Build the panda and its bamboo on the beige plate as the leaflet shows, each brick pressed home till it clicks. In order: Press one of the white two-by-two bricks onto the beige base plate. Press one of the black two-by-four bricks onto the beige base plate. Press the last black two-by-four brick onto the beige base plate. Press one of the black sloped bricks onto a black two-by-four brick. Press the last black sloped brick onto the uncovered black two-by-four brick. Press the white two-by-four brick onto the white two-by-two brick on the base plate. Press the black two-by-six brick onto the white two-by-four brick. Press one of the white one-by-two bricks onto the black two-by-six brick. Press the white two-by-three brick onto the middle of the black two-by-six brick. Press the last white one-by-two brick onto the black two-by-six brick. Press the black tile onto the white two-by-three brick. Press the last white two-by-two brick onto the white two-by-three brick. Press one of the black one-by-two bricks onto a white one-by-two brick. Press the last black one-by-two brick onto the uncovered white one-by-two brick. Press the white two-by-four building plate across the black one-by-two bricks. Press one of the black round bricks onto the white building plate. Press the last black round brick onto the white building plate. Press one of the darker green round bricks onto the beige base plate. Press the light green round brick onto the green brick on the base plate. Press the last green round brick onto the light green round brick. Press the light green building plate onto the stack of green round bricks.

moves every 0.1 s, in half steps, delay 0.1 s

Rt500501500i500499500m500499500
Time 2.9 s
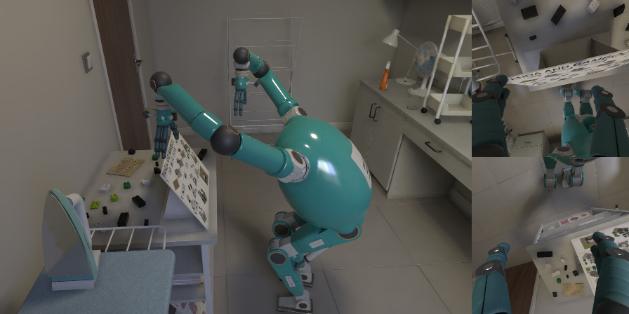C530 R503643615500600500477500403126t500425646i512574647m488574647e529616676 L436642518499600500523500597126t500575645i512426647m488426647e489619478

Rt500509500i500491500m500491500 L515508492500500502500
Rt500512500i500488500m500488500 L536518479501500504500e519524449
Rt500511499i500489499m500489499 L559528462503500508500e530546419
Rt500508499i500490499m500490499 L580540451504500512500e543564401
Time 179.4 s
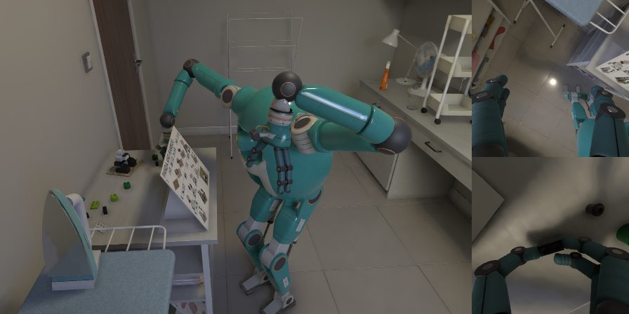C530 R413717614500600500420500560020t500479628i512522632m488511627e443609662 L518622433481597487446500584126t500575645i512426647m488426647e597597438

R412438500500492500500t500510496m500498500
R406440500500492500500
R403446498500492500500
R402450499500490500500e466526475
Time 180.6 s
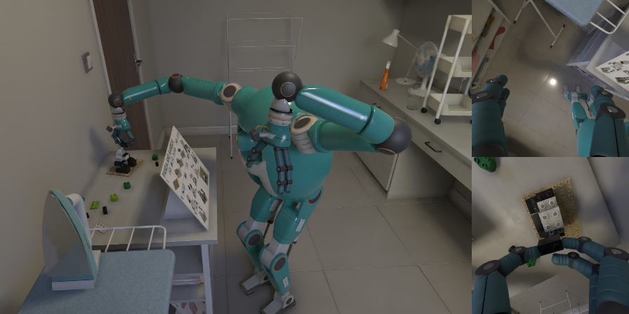C530 R357693614501600500412501547019t500480630i512522632m488509627e425624643 L518622433481597487446500584126t500575645i512426647m488426647e597597438

hold
Rt500510495i500484493
hold
hold
hold
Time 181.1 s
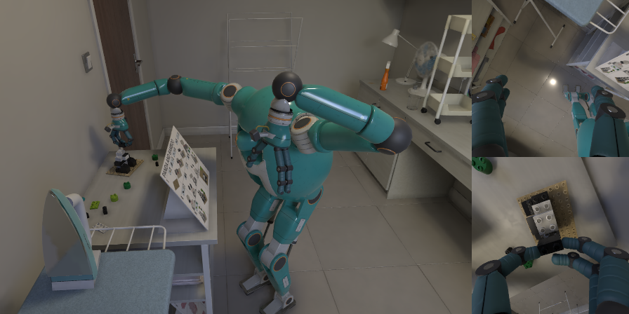C530 R356693614500600500412500547019t500480630i512522632m488509627e424625642 L518622433481597487446500584126t500575645i512426647m488426647e597597438

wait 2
R500512500502502502500
R500524500502504502500
R500526498
R498520498
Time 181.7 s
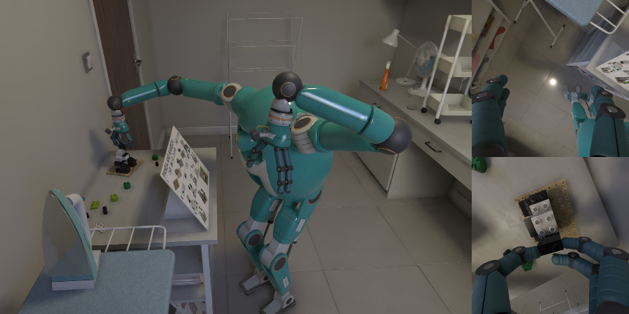C530 R356697614500600501412499548019t500480630i512522632m488509627e424626642 L518622433481597488446500584126t500575645i512426647m488426647e597597438

R500516500
R500514500
R500512500
R500510500
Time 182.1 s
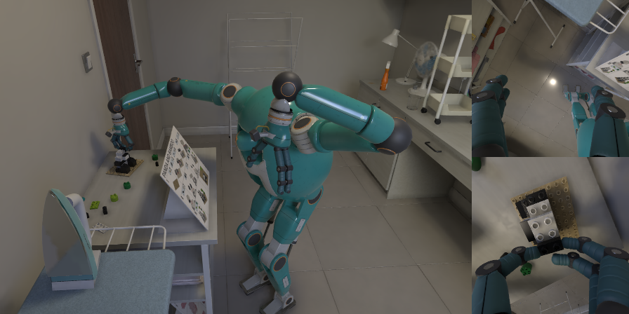C530 R356699614499600501412499548019t500480630i512522632m488509627e424628641 L518622433481597487446500584126t500575645i512426647m488426647e597597438

R500512500
R500516500
R500518500
R500516500
